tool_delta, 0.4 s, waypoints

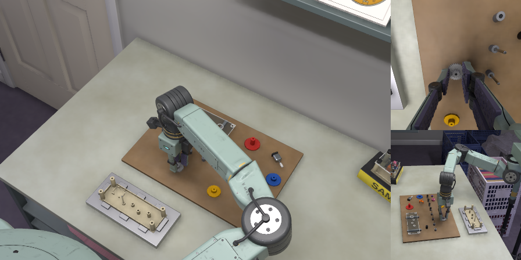R -43 1111 734, 0 100 0, 55 0 84, 22. Base. Camera 1148, 0 80 61, 100 -1 0

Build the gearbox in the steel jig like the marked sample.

R500500502500500500478 B500500500
